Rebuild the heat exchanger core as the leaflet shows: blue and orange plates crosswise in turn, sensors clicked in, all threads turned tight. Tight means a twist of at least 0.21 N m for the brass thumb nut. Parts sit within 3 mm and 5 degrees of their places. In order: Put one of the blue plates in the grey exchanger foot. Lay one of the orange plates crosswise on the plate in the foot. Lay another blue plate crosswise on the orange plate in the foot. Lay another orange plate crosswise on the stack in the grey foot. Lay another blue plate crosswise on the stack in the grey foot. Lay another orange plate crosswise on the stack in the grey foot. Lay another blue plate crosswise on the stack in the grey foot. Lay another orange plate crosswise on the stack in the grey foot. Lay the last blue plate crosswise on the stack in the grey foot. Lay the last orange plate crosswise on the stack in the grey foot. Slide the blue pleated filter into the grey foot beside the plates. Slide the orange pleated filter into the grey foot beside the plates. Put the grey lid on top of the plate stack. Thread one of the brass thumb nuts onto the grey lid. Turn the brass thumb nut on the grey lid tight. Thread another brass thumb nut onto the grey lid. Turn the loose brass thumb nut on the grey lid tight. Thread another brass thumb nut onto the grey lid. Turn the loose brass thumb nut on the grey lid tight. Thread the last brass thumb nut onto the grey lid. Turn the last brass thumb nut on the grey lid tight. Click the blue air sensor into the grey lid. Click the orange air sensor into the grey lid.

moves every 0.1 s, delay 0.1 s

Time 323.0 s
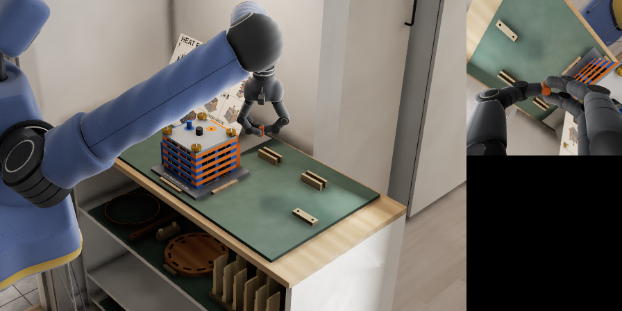C531 R517757712501600499405501531002t500486658i515510660m485509660e512644606

R456499549501525501500e488492548
R455500549501525501500e491501548
R457509547501524500500e498514546
R462519542501522500500e500521545
R472521531501516500500
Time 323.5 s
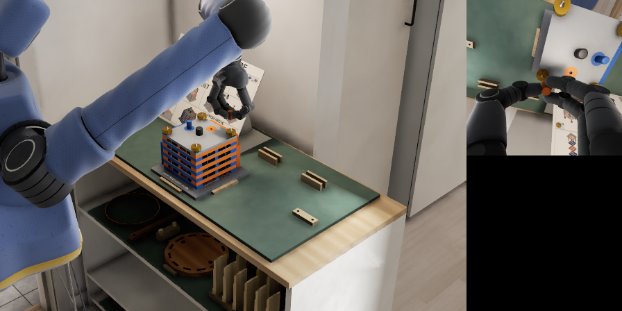C531 R497759735501600499424501565002t500486658i515510660m485509660e507645632

R483518518501509500500
R492509507501504500500
R497503501
hold
hold
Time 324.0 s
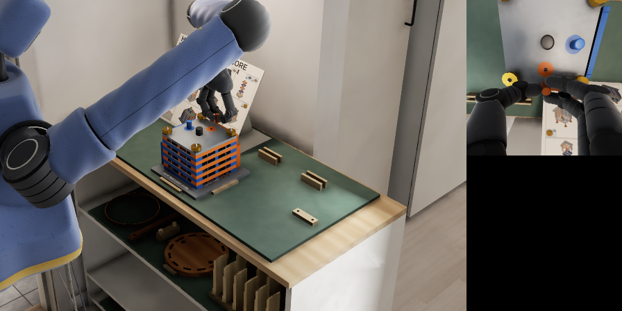C531 R491766741500600500433501575002t500486658i515510660m485509660e508649637

R494501496501500501500
R489502491502500502500
R487502488
R489503490501500501500
R492505495501500501500
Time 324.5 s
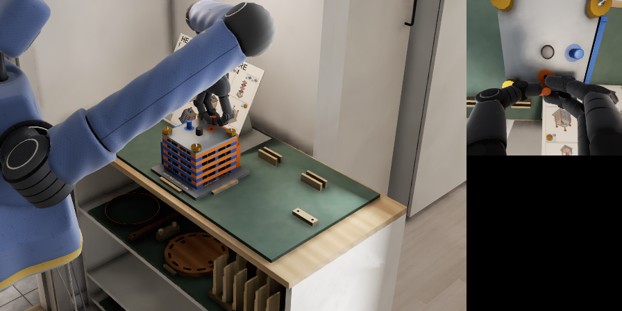C531 R487767737499600502433498574002t500486658i515510660m485509660e511651632

R496506499
hold
hold
hold
R498499500t500505497i500495498m500496498
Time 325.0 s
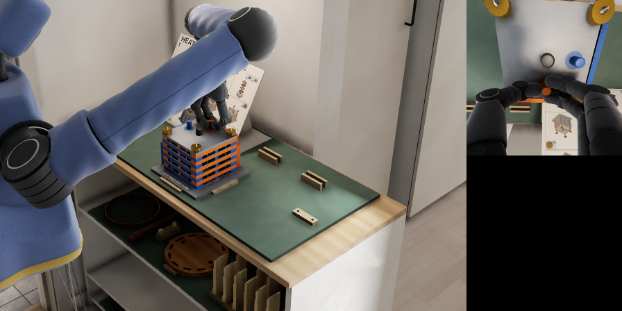C531 R486769737498600502433497574002t500486658i515510660m485509660e512652632

R499501500t500509495i500492496m500494496
Rt500511493i500490495m500492495
R499501501t500509495i500492496m500493496
R498503501t500507496i500494497m500494497
R498505501e501502503
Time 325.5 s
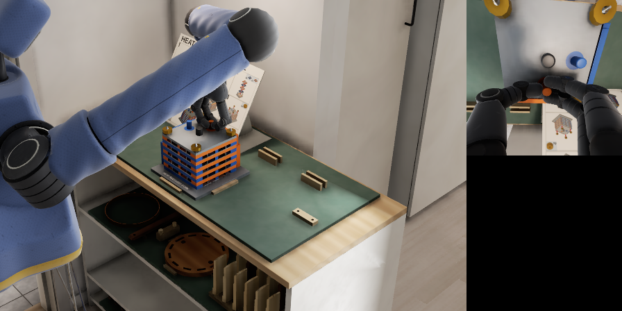C531 R486770736498600502433497574000t500487657i515508659m485508659e512653632

R498508501t500508496i500494497
R498509501t500510496i500493497m500493497
Rt500511495i500492497m500492497
R498506501
R498502501
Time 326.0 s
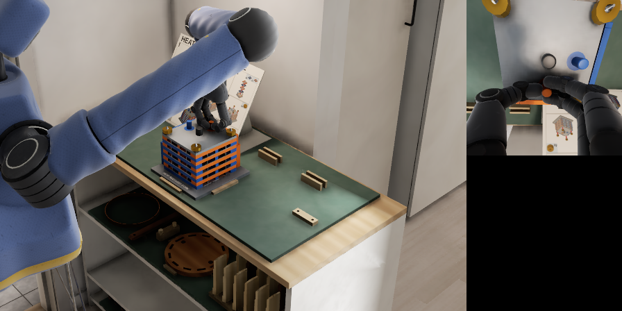C531 R486771736498600503433496575000t500487656i515507658m485507658e512653632

R498498501
R498496501
R498494501
hold
hold
